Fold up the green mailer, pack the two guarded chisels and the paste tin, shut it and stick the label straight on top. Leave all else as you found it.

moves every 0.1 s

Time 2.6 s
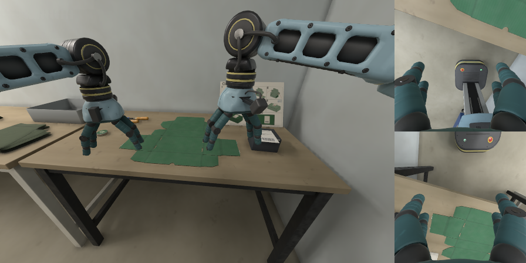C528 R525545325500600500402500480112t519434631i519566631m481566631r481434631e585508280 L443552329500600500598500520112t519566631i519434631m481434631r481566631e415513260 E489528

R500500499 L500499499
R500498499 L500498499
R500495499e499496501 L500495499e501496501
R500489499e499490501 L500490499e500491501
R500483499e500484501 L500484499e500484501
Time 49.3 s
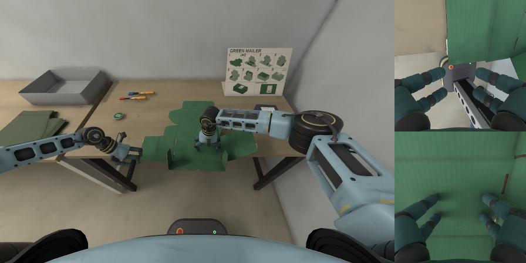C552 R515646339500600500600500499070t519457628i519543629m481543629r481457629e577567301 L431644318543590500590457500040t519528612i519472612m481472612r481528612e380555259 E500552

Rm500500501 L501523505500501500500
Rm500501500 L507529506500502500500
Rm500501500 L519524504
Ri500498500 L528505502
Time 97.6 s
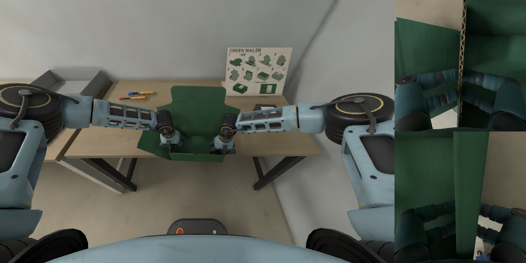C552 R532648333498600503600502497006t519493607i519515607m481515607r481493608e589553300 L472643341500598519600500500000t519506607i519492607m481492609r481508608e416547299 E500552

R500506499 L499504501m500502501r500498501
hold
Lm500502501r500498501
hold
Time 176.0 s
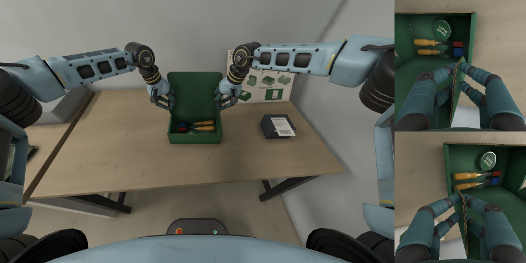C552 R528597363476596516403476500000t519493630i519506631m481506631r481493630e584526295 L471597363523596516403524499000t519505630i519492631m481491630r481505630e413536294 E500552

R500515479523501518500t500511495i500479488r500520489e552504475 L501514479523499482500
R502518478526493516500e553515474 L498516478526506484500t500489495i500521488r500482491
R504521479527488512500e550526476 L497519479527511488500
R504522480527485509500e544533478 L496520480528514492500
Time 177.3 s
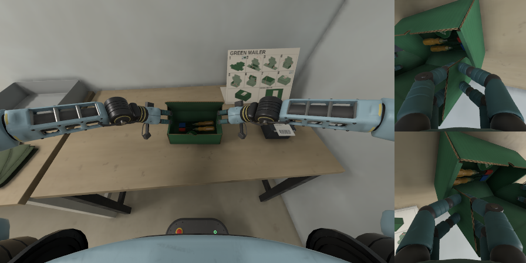C552 R529607353450569552414466462000t519495629i519509632m481507632r481493630e613541281 L469608353549569553413534536000t519503629i519489632m481490631r481505630e388547275 E500552

Ri500506501
R502502500i500509503m500503500r500497500
Rt500491501i500509502m500503499r500497499
Rt500490501i500509502m500503499r500497499
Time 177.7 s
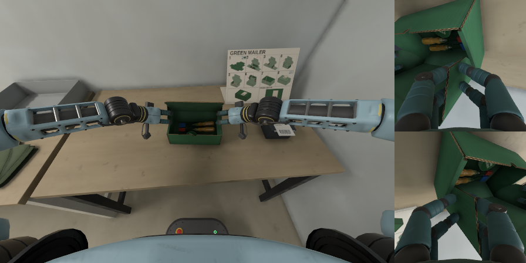C552 R530608353450569552414466462015t519486630i519517634m481511632r481490629e613541281 L469608353549569553413534536000t519503629i519489632m481490631r481504630e388547275 E500552

Rt500490501i500509501m500503499r500496499
Rt500490501i500509501m500504499r500494501 Lt500494497i500525485
Rt500490501i500509501m500504500r500492502
Rt500490500i500509501m500505500r500492502
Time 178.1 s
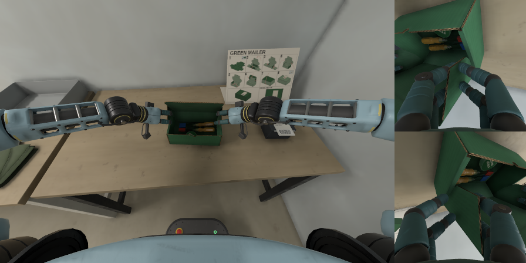C552 R530608353450569552414466461040t519472632i519528636m481516631r481483630e613541281 L469608353549569553413534536000t519504629i519490631m481490631r481504630e388546275 E500552

Rt500490499i500509500m500505500r500492502
Rt500492499i500509500m500505500r500492501
Ri500509500m500505500r500493501
Rt500498500i500509500m500505500r500493501 Lt500494498i500525485m500521488r500484492
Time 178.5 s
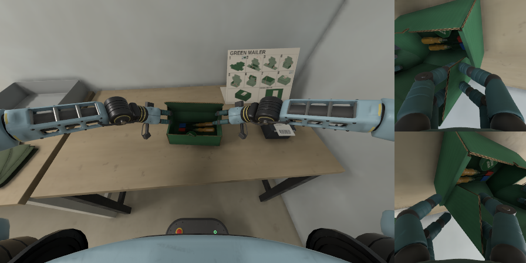C552 R530608354450569552414467461059t519463631i519538636m481521631r481475631e613541281 L469608353549569553413534536000t519504629i519490631m481490631r481504630e388546275 E500552

Ri500509499m500506500r500493500
Ri500509499m500506500r500494500
Ri500509499m500506500r500494500
Ri500509499r500494500
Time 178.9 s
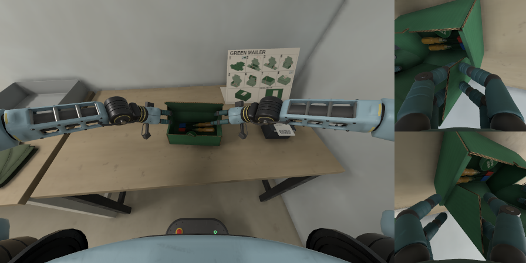C552 R530608354450569552414467461070t519462631i519548635m481528631r481468632e613541281 L469608353549569553413534536000t519504629i519490631m481490631r481504630e388546275 E500552

R499499499i500509498m500503500r500494500
Ri500509498
Ri500509498
R499500499i500508498
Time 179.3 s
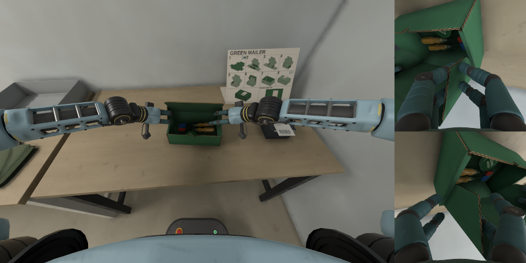C552 R530608354450569552414467461079t519462631i519557634m481530631r481463631e613541281 L469608353549569553413534536000t519504629i519490631m481490631r481504630e388546275 E500552

Ri500506498
Ri500506498 Li500526484
R500498498
R499488490e508504492
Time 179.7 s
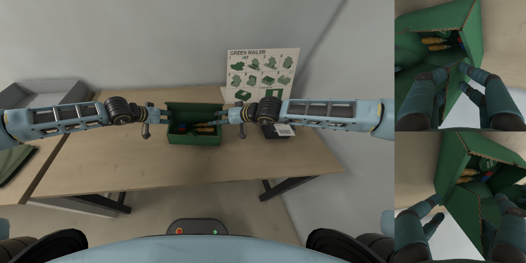C552 R530608353450569552414467461086t519462631i519564631m481530631r481463631e613541281 L469608353549569553413534536000t519504629i519490631m481490631r481504630e388546275 E500552

R499477482i500502500
R500468476500499499500
R502463475498498496500i500501500
R508456479494494488500
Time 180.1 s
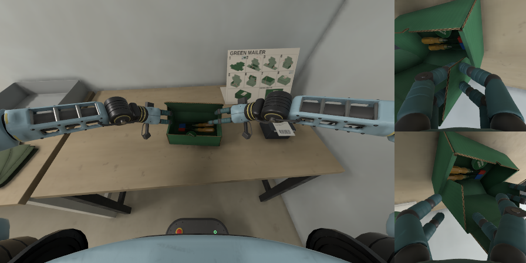C552 R530598347451571551414468461088t519462631i519566631m481530631r481463631e617541276 L469608353549569553413534536000t519504629i519490631m481490631r481504630e388547275 E500552

R513450484489489479500
R515446488485483474500 Lt499495498m500522487r500485493
R511447490484479472500
R502452495486474473500
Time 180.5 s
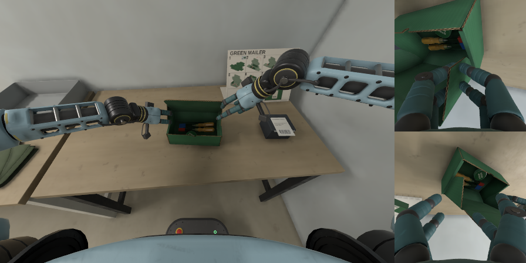C552 R535583343466588532415486449088t519463631i519566631m481530631r481463631e614531276 L469608353549569553413534536000t518504629i519490631m481490631r481505630e388547275 E500552

R492459500489471475500
R482467507493467479500
R474474511495465482500
R469479514496464484500
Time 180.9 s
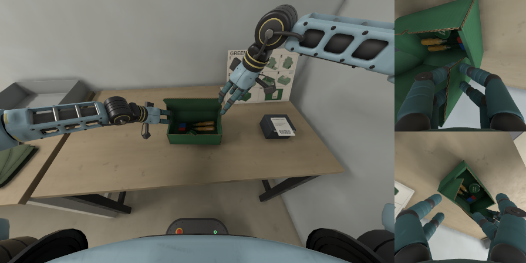C552 R531573345480597515436499423088t519463631i519566631m481530631r481463631e601523285 L469608353549569553413534536000t518504629i519490631m481491630r481505630e388547275 E500552

R466483515497463485500
R465485516498463486500m500498499
R464486516498463487500m500496499
R462488515498464487500m500498500e433495517
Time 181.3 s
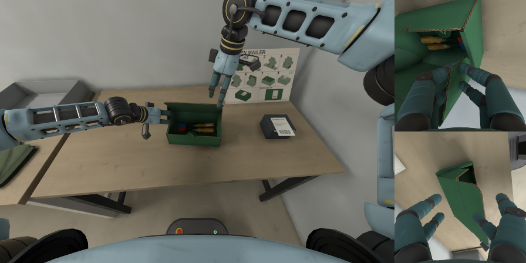C552 R520568350492599506473503404088t519463631i519566631m481529631r481463631e583521294 L469608353549569553413533536000t518505629i519491631m481490631r481505630e388546275 E500552

R458490515499467488500m500500501e428497513
R454497513500475491500e430503509
R453504509500485495500m500501500e437509506
R465507505
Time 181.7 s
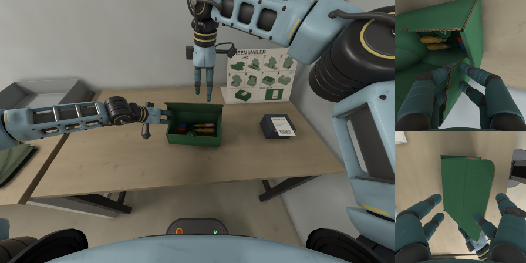C552 R506567354500600503500503400088t519463631i519566631m481530631r481463631e561521298 L469608353549569553413533537000t518505629i519491631m481490631r481505630e388546275 E500552

R481505502
hold
hold
hold
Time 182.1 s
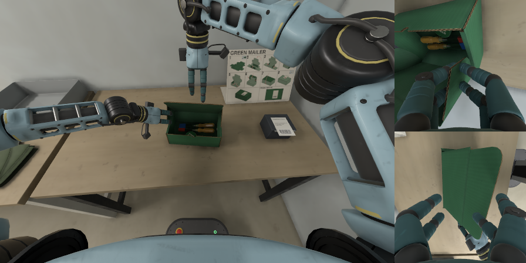C552 R502568354500600503500503400088t519463631i519566631m481530631r481463631e555522298 L469608353549569553413533537000t518505629i519491631m481490631r481505630e388546275 E500552

hold
hold
hold
R503499499
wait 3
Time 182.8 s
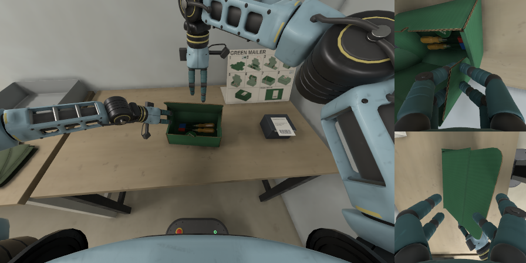C552 R503568355500600503500503400088t519463631i519566631m481530631r481463631e556522298 L469608353549569553413533537000t518505629i519491631m481490631r481505630e388546275 E500552

hold
R500507495502502500500
R499515492503504500500
R498521489505506500500 Lt501493498r500486494
R497522487507506500500
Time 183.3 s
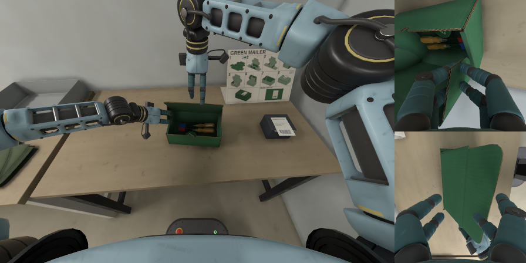C552 R502571353500600506497506400088t519463631i519566631m481530631r481463631e559522298 L469608353549569553413533537000t518505629i519491631m481490631r481505630e388546275 E500552

R498519483512505500500
R499517480516503499500
R499515478519501499500
R500514479520500498500m500502501
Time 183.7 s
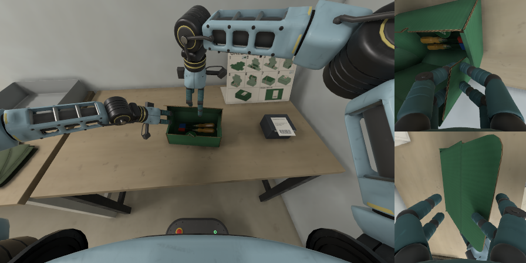C552 R501577348502598522493522403088t519463631i519566631m481527630r481463631e566518296 L469608353549569553413533537000t519505630i519491631m481490631r481505630e388546275 E500552

R500515482521500498500m500504501
R500515485521500498500m500507501
R500512489515499499500
hold
